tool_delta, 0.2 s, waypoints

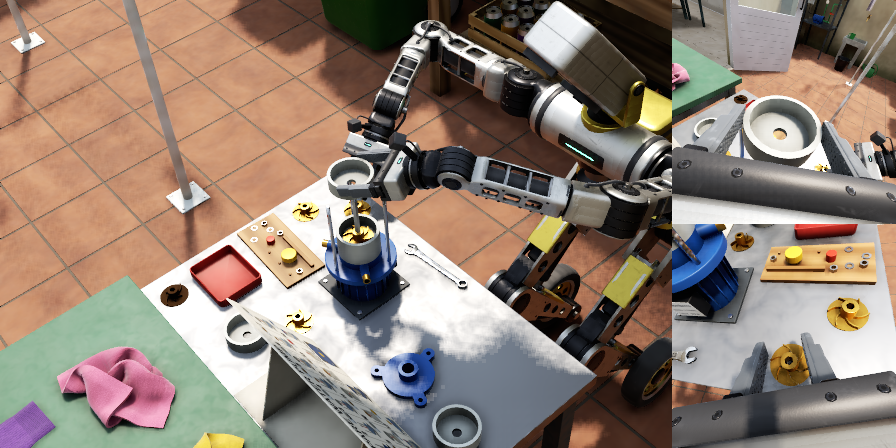R -91 1375 1438, -43 64 -64, -83 0 56, 40. L -74 1117 1215, -87 32 38, 40 1 92, 87. Base. Camera 1438, -7 71 70, 100 10 0

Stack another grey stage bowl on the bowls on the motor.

R500500500 L497499500500500500495 B500500500
